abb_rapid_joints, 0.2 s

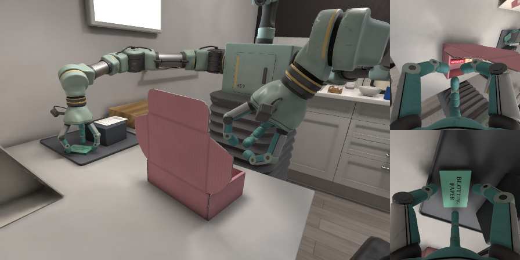R joints 91 40 -106 55 -108 92 -13, 615 -396 28, 0 0 -100, -100 2 0, 75, tips 0 -46 146, 39 23 146, -39 23 146. L joints 101 44 -95 76 -85 89 -53, 591 207 198, 7 -51 -86, 53 -71 46, 24, tips 0 20 133, 18 -10 133, -17 -10 133. Torso joints 325. Base. Camera 978 379 381, -76 -56 -34, -61 79 5
T_ROB_R: MoveAbsJ [90.6,40.3,-106.1,55.1,-107.9,92.0,-12.6], vmax, fine, tool0;
T_ROB_R: g_MoveTo 74.6;
T_ROB_R: Set_thumb [0.0,-46.0,146.3];
T_ROB_R: Set_index [38.9,22.6,146.3];
T_ROB_R: Set_middle [-38.8,22.7,146.1];
T_ROB_L: MoveAbsJ [100.9,44.0,-95.1,76.2,-85.3,89.0,-53.3], vmax, fine, tool0;
T_ROB_L: g_MoveTo 24.3;
T_ROB_L: Set_thumb [0.0,20.0,132.8];
T_ROB_L: Set_index [17.5,-10.1,132.7];
T_ROB_L: Set_middle [-17.5,-10.2,132.7];
Set_torso [324.7];
Set_base [0.0,0.0,0.0];

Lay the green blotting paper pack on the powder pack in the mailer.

T_ROB_R: MoveAbsJ [89.2,40.2,-105.8,54.7,-107.8,90.6,-12.2], vmax, fine, tool0;
T_ROB_R: g_MoveTo 63.5;
T_ROB_R: Set_thumb [0.0,-41.0,142.3];
T_ROB_R: Set_index [33.9,19.6,140.2];
T_ROB_R: Set_middle [-33.8,19.7,140.1];
T_ROB_L: MoveAbsJ [101.0,44.0,-95.1,76.3,-85.3,89.0,-53.3], vmax, fine, tool0;
T_ROB_L: g_MoveTo 24.6;
T_ROB_L: Set_thumb [0.0,19.4,132.4];
T_ROB_L: Set_index [17.7,-10.3,132.9];
T_ROB_L: Set_middle [-17.6,-10.4,132.8];
Set_base [0.0,-0.1,0.0];
